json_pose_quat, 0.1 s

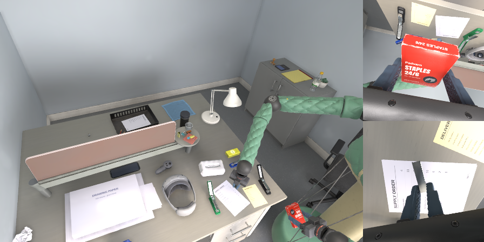R 783 2 75, 0 0 -100, -84 54 0, 13. L 550 262 266, 37 -77 -53, 90 43 0, 70. Base. Camera 1187 808 1345, -1 -74 -68, -100 -5 7
{"right": {"position": [0.783, 0.002, 0.075], "rotation": [0.002, 0.480, -0.877, 0.001], "gripper": 0.013}, "left": {"position": [0.550, 0.262, 0.266], "rotation": [0.411, 0.465, 0.740, -0.258], "gripper": 0.070}, "base": [0.000, 0.000, 0.000]}

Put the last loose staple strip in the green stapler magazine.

{"right": {"position": [0.811, 0.038, 0.085], "rotation": [-0.002, 0.622, -0.783, 0.001], "gripper": 0.009}, "left": {"gripper": 0.065}}
